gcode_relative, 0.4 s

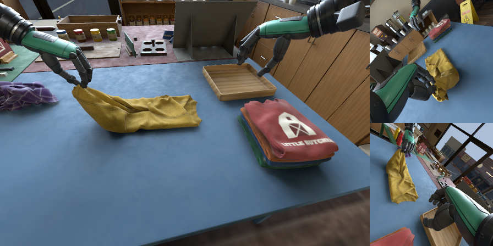R 589 -234 195, 18 19 -97, 65 72 26, 46, tips 15 17 125, 21 77 126, 4 77 126, -13 77 122, -28 79 109. L 622 238 137, 0 -12 -99, -9 99 -12, 0, tips 15 -43 122, 21 -57 125, 4 -55 124, -13 -52 121, -28 -54 109. Base. Head -6 30. Camera 205 -10 378, 70 -9 -71, -10 -99 3

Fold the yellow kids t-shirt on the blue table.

T1 G91 G1 X0.0 Y0.0 Z0.0 A0.0 B0.0 C0.0 S45.5
T2 G91 G1 X-0.9 Y27.8 Z-38.6 A-0.7 B0.1 C0.0 S0.0
